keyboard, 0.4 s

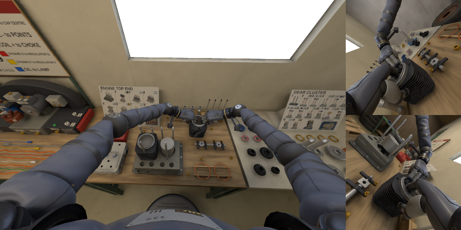R 222 634 466, -26 94 22, -96 -26 1, 11, tips 17 37 123, 24 64 124, 9 61 125, -10 40 61, -21 40 55. L 125 635 470, 34 93 18, -94 32 12, 11, tips 15 -34 123, 23 -62 124, 7 -59 125, -10 -40 59, -21 -40 54. Base. Head 2 49. Camera 741, 0 76 65, 100 0 0

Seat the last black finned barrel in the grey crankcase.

R> r4 x11 ring 0 1 -2 little 0 1 -2 L> r4 x11 ring 0 -1 -2 little 0 -1 -2
